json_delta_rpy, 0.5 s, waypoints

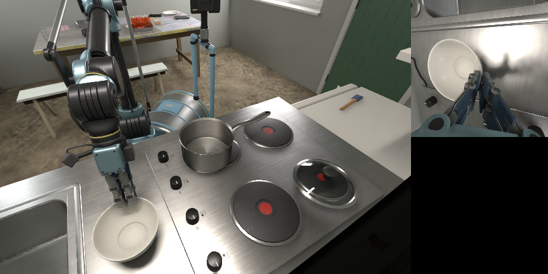R 698 297 69, 27 18 -95, -79 -52 -33, 7. Camera 905 582 532, -70 -23 -67, -30 95 -1

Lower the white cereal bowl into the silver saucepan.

{"arm": {"position": {"x": -99.0, "y": 29.7, "z": 126.3}, "rotation": {"roll": -6.7, "pitch": 6.1, "yaw": 22.5}, "grip": 0.00}}
